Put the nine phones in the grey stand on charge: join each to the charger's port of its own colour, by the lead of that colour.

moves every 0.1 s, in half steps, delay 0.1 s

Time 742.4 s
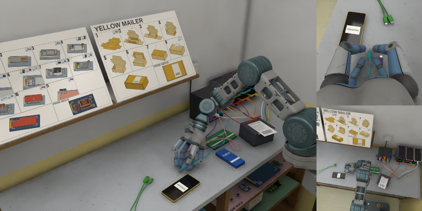C528 R524706507458573447477548584036t500475657i525500657m500530656r471500656e588607519

R508476509499500501500m500497501r503500501
R509480510
R508488509499500501500m500498500
R504492504
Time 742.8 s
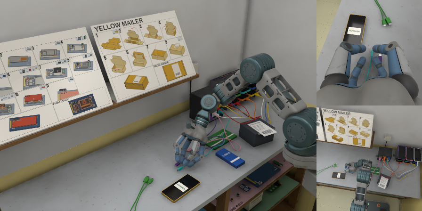C528 R525702509457573446477549584033t500475657i525500657m500527658r473500658e590605519

Rm500499500r501500500
hold
hold
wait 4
R488502508500508500500t500505500i490500500m500495500r505500500
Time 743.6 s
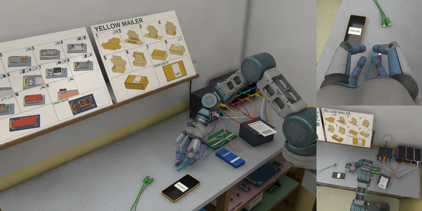C528 R525701510457572446477549584032t500475657i525500657m500526658r474500658e591604519

R477506513501518499500
R472510514504522496500t500505500i496500500m500495500r505500500
R472512511504520496500t500505500i496500500m500495500r505500500
R477516504504512496500t500505500i498500500m500495500r505500500
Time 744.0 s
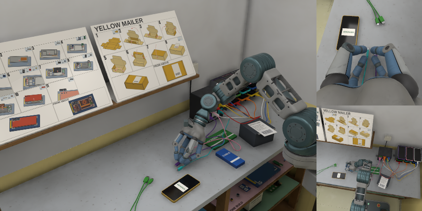C528 R521702512453573451486548586023t500479657i518500657m500522658r479500658e590605518

R482520497504504496500t500503499i495500498m500495498r505500498
R486518491t500514493i479500489m500479489r521500489
R491512492503500497500t500506497i491500496m500491496r509500496
Rt500512494i483500490m500482490r518500490
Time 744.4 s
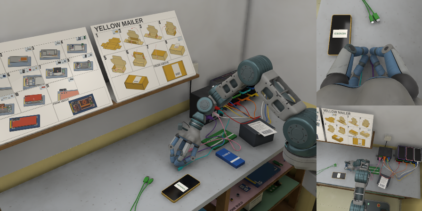C528 R517706512452576456492546588009t500486656i512500655m500514655r486500655e587606516

Rt500505498i492500496m500491496r508500496
R506500495t500495503i506500503m500506503r494500503
R509502489t500496502m500505503
R511502488t500496502i506500503
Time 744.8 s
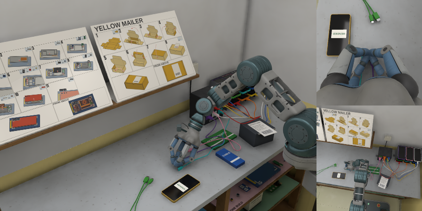C528 R517707511453577456492546589005t500488656i510500655m500512655r489500655e586606515

R512502487r496500502
R511502488r496500503
R508502491m500502501r495500503
R506502495r494500503
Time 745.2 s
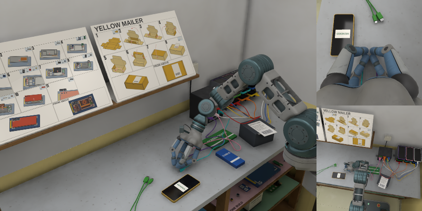C528 R519707509453577457492545589012t500484657i516500658m500515657r488500655e587604514

R503502497m500500501r494500503
Rm500499500r494500503
Rm500499500
Rr496500502
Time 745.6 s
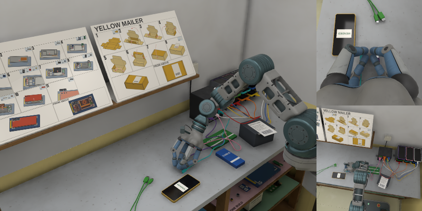C528 R520707508453577457492545589013t500484657i516500658m500516658r484500658e587604514

Rr497500501
Rr501500499
Rr503500498
hold
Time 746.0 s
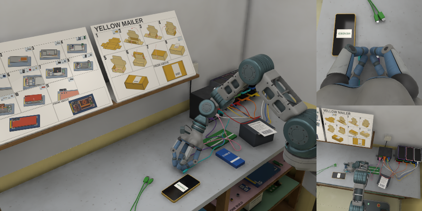C528 R520707508453577457492546589012t500484657i516500658m500515658r481500659e587604514

hold
hold
R500486500t500498500i502500500m500503500r498500500
R504474502t500490500i510500500m500510500r491500500
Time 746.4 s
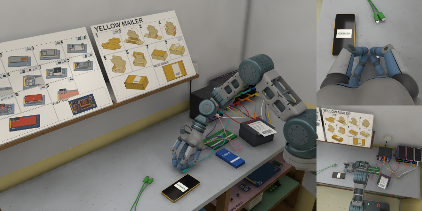C528 R520707508453577457492546589012t500484657i516500658m500515658r484500658e587604514

R518474500499500501500t500491500
R533480498497500503500
R537486497497500503500
R534490496497500503500
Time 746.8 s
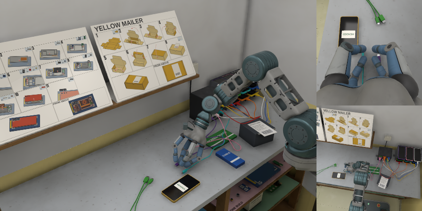C528 R523702508452576456492546588030t500475657i524500658m500524658r476500658e591600513

R524494497
R516498500499500501500
R507498499
hold
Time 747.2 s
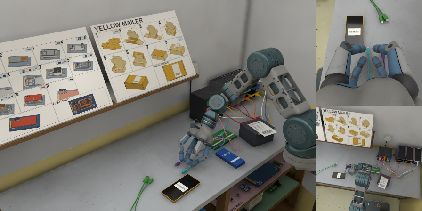C528 R529700508450574455491547588032t500475658i526500658m500525658r475500658e594598513

hold
hold
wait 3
R485508492500496500500
R472514487500494500500
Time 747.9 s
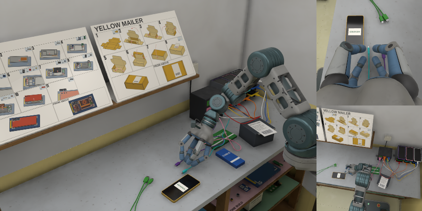C528 R529700508450574455491547588032t500475658i526500658m500525658r475500658e594598513

R474518486
R482518492
R489512499
R490506506
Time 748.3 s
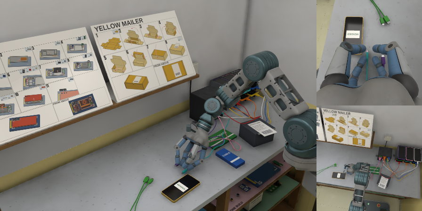C528 R524704505452574453489548587032t500475658i526500658m500525658r475500658e590601513

R491502511
R489500512r499500500
R491502511
R493502507
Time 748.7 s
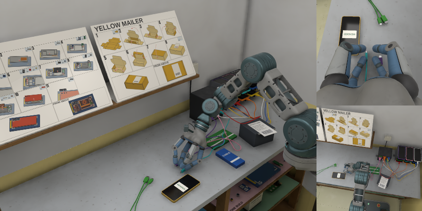C528 R522704507452574454489547587032t500475658i526500658m500525658r475500657e589603515

R496500504
Rr498500501
hold
hold
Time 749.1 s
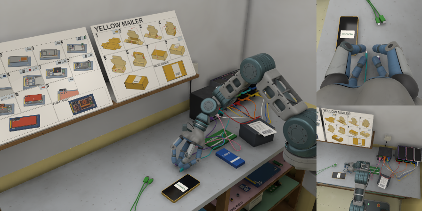C528 R521704508452574454489547587032t500475658i526500658m500525658r475500657e589604515

hold
R507492502t500504499i494500498m500494498r505500499
R515486505t500515493i477500488m500477488r522500489
R525490510499500501500t500527484i461500474m500460473r539500474
R529498515497500503500t500531479i457500464m500456464r544500464
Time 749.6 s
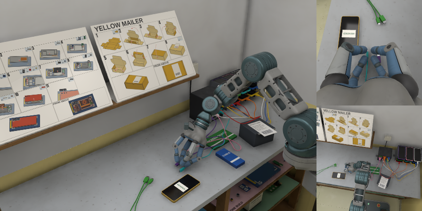C528 R523703509452574454489547587011t500484654i514500652m500513653r486500653e590602515

R523504514t500496503i503500503m500502502r498500502
R515504508t500489506i511500506m500510505r490500506
Ri511500506m500510505r489500506
Rt500493503i509500504m500508504
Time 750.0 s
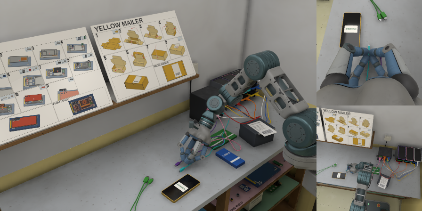C528 R527703511451573453488548587012t500483655i514500653m500514653r486500653e593602518

Rt500505498i493500497m500493497r507500497
Rt500515493i479500488m500479488r521500488
Rt500520489i471500481m500471481r529500481
Rt500493504i510500505m500509505r490500505
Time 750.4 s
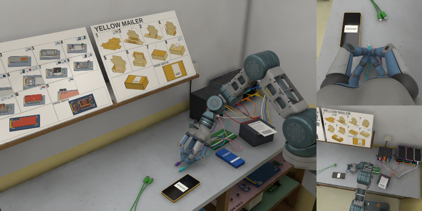C528 R528703511451573453488548587004t500488653i510500651m500511652r491500652e593602518

Ri513500506m500512506r487500506
Ri513500506r487500506
hold
Rr497500501
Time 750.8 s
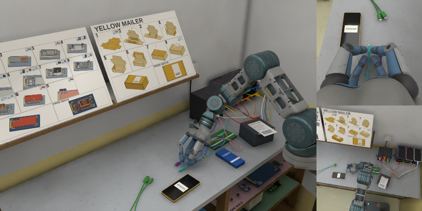C528 R528703511451573453488548587022t500479657i521500656m500521657r480500657e593602518

Rt500493500i508500501m500497501r503500501
Ri507500500m500496500r504500500
Ri505500500
Ri502500500
hold
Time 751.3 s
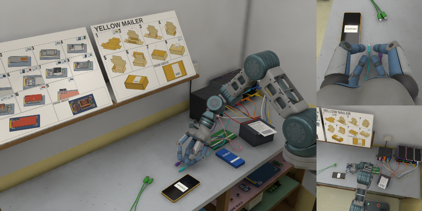C528 R528703511451573453488548587027t500472657i528500657m500518657r482500657e593602518

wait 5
R497512497
R496524496
R495526494
R496520496
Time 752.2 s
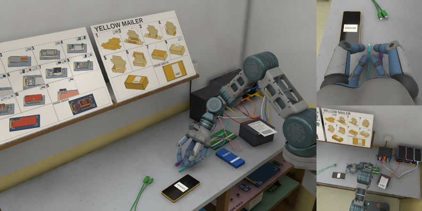C528 R527706510451573453489548587027t500472657i528500657m500518657r482500657e592605519

R497510497
Rm500501501r499500501
Rm500503502r497500502
Rm500505503r495500503
Rm500507504r493500504
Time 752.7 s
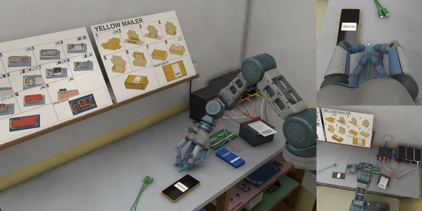C528 R527708510451573453488548587025t500472657i528500657m500516657r484500657e591605519

Rm500509504r491500504
Rm500492499r508500499
R500506497m500486495r514500495
hold
Rm500490496
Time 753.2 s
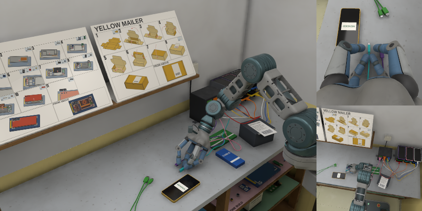C528 R527708510451573453489548587020t500472657i528500657m500511657r488500657e591605519

Rr510500496
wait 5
R499498499
R499496499
R500494500
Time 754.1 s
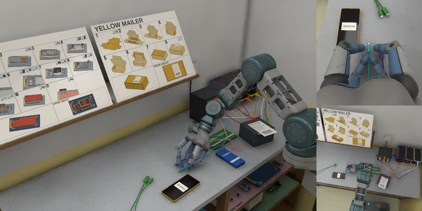C528 R527708510451573453489548587020t500472657i528500657m500511658r489500658e591605519

R500494500
hold
hold
hold
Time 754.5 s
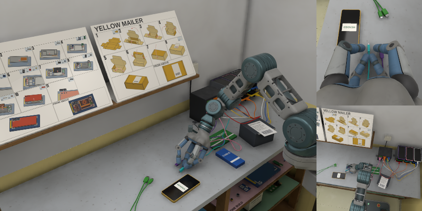C528 R526707510451573453489548587020t500472657i528500657m500511658r489500658e591605519

Rm500497500r513500492
Rm500498500r512500492
hold
Rm500498499
hold
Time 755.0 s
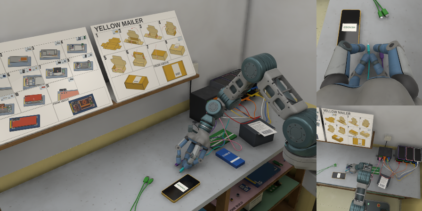C528 R526707510451573453488548587021t500472657i528500657m500512658r489500657e591605519

hold
hold
hold
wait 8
Rm500492495r513500491
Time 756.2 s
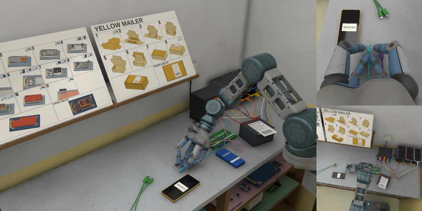C528 R526707510451573453489548587021t500472657i528500657m500512658r489500657e591605519

Rr514500491
hold
Rr515500491
hold
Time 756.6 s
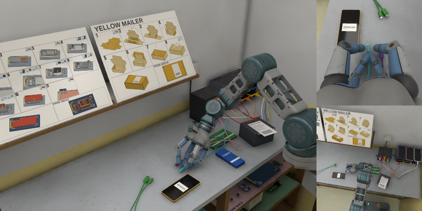C528 R526707510451573453489548587021t500472657i528500657m500511657r489500656e591605519

hold
hold
hold
hold
R500502500
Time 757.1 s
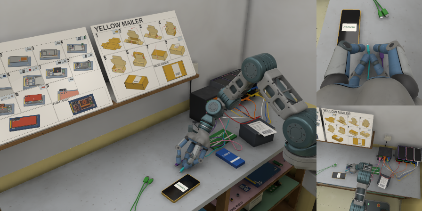C528 R526707510451573453489548587021t500472657i528500657m500511657r489500656e591605519

hold
R499504501
R497504503
R496504504
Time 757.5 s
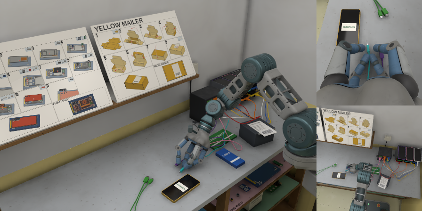C528 R526708510451573453488548587021t500472657i528500657m500511657r489500656e591605519

R497502505
R497502505
R494502505
hold
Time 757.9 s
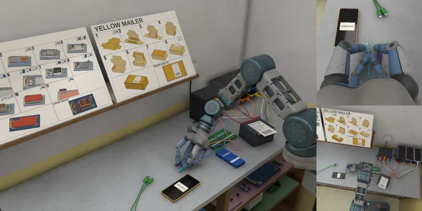C528 R525708511451573453488548587020t500472657i528500657m500511657r489500656e591606520

hold
Rr514500491
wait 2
R500498494500496500500
R501494486499492501500
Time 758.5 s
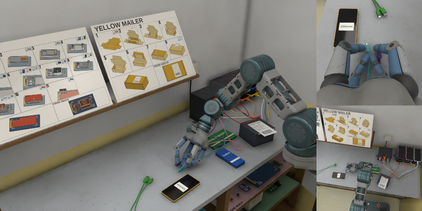C528 R525708511451573453488548587020t500472657i528500657m500511657r489500656e590606520

R499494477499488501500
R497498476500488503500
R497500479504490507500
R500502484508492512500
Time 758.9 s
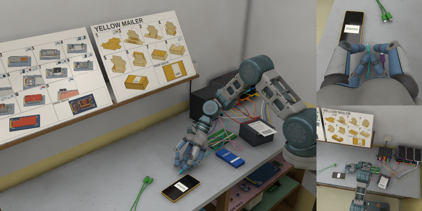C528 R525708507454572449480548585020t500472657i528500657m500511657r489500656e589607519

R502502490511494512500
R503502495509498510500
R503500497507500507500
R501500499504500504500
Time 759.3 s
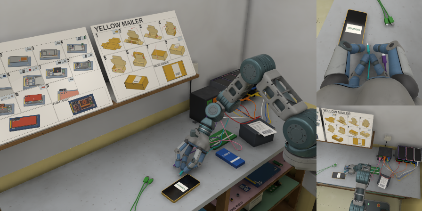C528 R525708505449571452474541588020t500472657i528500657m500511657r489500656e590605517

hold
hold
hold
hold
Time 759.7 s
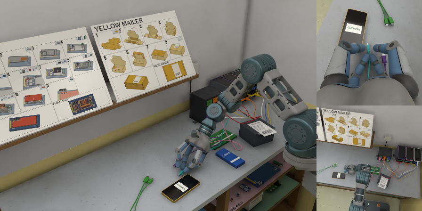C528 R525708505448571453474539588020t500472657i528500657m500511657r489500656e590605517

hold
Rm500502500r501500501
hold
Rr501500501
hold
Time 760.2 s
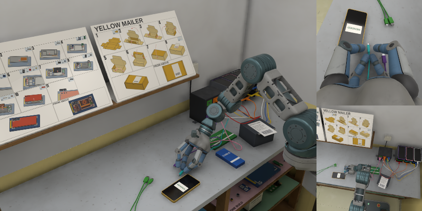C528 R525708505448571453474539588023t500472657i528500657m500513658r489500657e590605517

Rr502500500
hold
hold
hold
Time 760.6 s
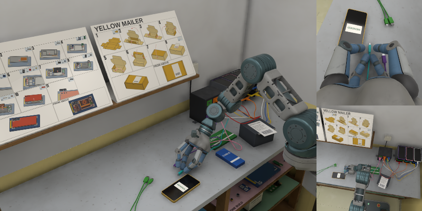C528 R525708505448571453474539588023t500472657i528500657m500514658r489500658e590605517

hold
R499496499
R499494499
R500492500
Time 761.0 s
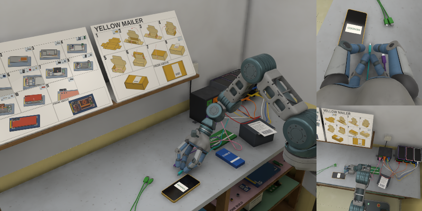C528 R525708505448571453474539588023t500472657i528500657m500514658r489500658e590605516

R500494503
hold
R499500501
R499504501
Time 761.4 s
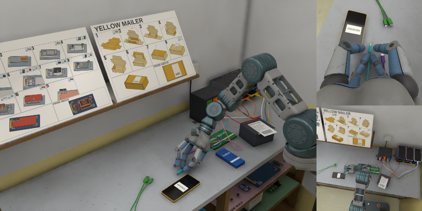C528 R525707505448571453474539588023t500472657i528500657m500514658r489500658e591604516

R500506500
R500506500
R500504500
hold
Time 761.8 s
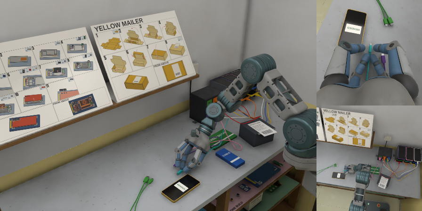C528 R525708505448571453474539588023t500472657i528500657m500514658r489500658e590605517

hold
hold
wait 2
R500492500499500501500
R503484500497502500500
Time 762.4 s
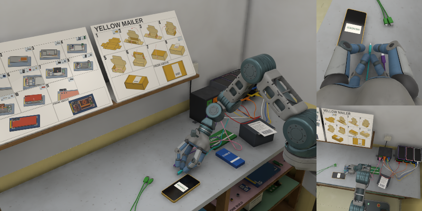C528 R525708506448571453474539588023t500472657i528500657m500514658r489500658e590605517

R505488506490506495500
R505494509483508493500
R505498512483510493500
R507500507488508495500
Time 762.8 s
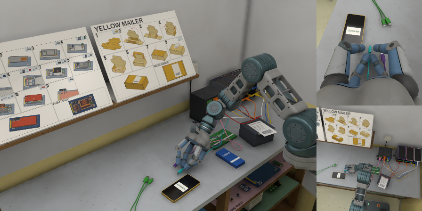C528 R526706507448569449479547586023t500472657i528500657m500514658r489500658e591605519

R504500502490504498500
R500500503493502498500
R500500503
hold
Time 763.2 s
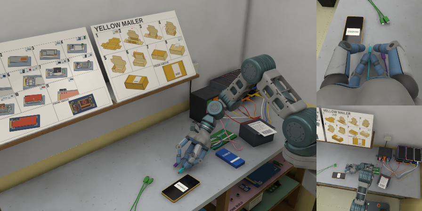C528 R526706508448567447483553583023t500472657i528500657m500514658r489500658e592607522

hold
hold
hold
hold
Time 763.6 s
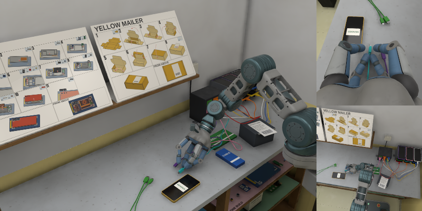C528 R526706508448567447483553583023t500472657i528500657m500514658r489500658e592607522

Rm500495500
hold
hold
hold
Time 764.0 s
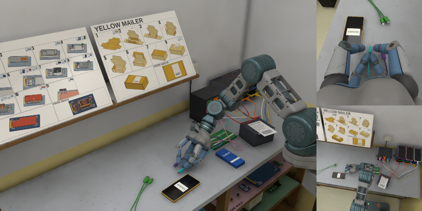C528 R526706508448567447483553583022t500472657i528500657m500513659r489500658e592607522

hold
hold
hold
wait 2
R497502497
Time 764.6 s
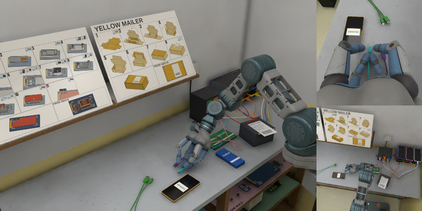C528 R526706508448567447483553583022t500472657i528500657m500512659r489500658e592607522

R496506496
R496508496
R497506497
hold
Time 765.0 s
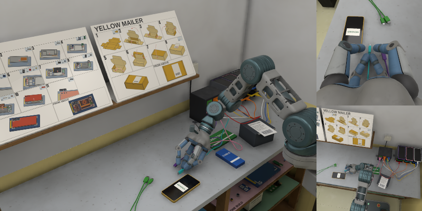C528 R526707507448567446483553583022t500472657i528500657m500512659r489500658e591608522

R499500499
hold
hold
Rm500509500r491500500
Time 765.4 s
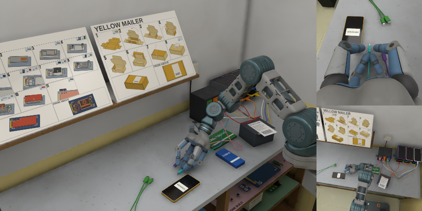C528 R525707507448567447483553583022t500472657i528500657m500512659r489500658e591608522

hold
hold
Rm500503499
hold
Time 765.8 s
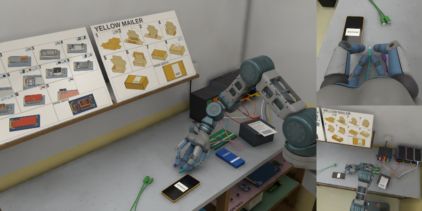C528 R525707507448567447483553583029t500472657i528500657m500520659r481500658e591608522

Rr499500499
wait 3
R500496500
R501490501
R504488504
